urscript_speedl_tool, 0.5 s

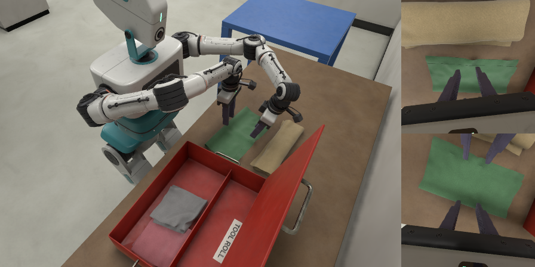R 123 840 799, 5 100 -3, -48 -1 -88, 42. L 232 845 735, -24 96 17, -50 3 -87, 42. Base. Camera 904, 0 76 65, 100 -1 0

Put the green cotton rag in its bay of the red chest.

speedl(in_tool([-0.012, -0.019, 0.055, -0.02, 0.03, 0.38]), a=5) # right
rq_move(172) # right
speedl(in_tool([0.003, 0.021, 0.053, 0.06, -0.16, 0.36]), a=5) # left
rq_move(172) # left
set_base([0.000, 0.000, 0.000])
